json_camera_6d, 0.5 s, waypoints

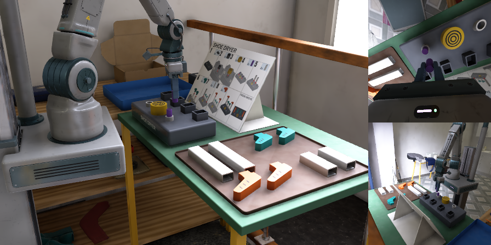R -31 -101 1367, 6 92 38, -17 -36 92, 19. Base. Camera 560, -2 -93 -36
{"arm": {"position": [-0.031, -0.101, 1.367], "rotation": [-0.985, 0.114, -0.132, -0.165, -0.365, 0.916], "gripper": 0.019}, "base": [0.000, 0.000, 0.000]}

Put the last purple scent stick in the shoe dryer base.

{"arm": {"position": [-0.126, -0.130, 1.491], "rotation": [-0.754, 0.379, -0.536, -0.646, -0.278, 0.711], "gripper": 0.013}, "base": [0.000, 0.000, 0.000]}
